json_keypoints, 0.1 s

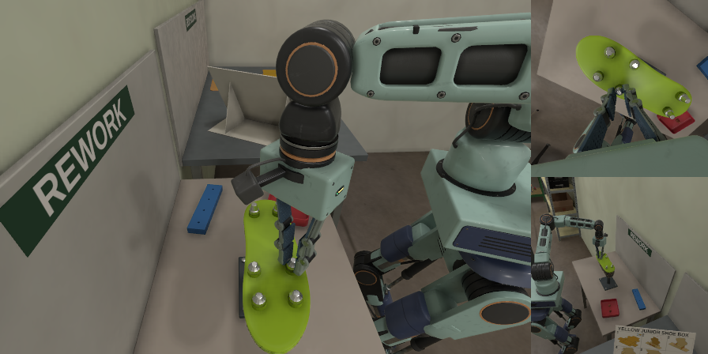R 370 333 234, 0 0 -100, 91 -42 0, 17. Base. Camera 345 608 576, 21 -78 -58, -96 -28 2
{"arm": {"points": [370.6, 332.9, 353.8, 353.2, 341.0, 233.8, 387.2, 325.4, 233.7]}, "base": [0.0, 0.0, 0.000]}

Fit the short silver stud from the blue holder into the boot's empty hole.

{"arm": {"points": [370.3, 332.8, 356.3, 360.5, 345.8, 236.3, 379.9, 320.6, 236.2]}, "base": [-0.1, 0.0, 0.000]}
